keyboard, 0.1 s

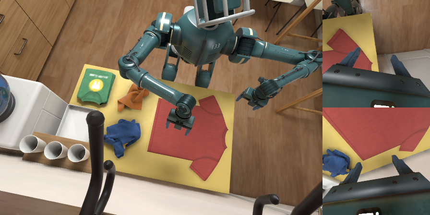R 127 847 182, -5 96 -28, 93 -6 -37, 87. L 521 892 340, 5 100 2, 85 -3 -52, 89. Base. Camera 1796, 6 94 33, 100 -6 0

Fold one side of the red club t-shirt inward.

R> a3 f5 w10 e4 l1 x5 L> a6 f4 w4 i1 e3 x5
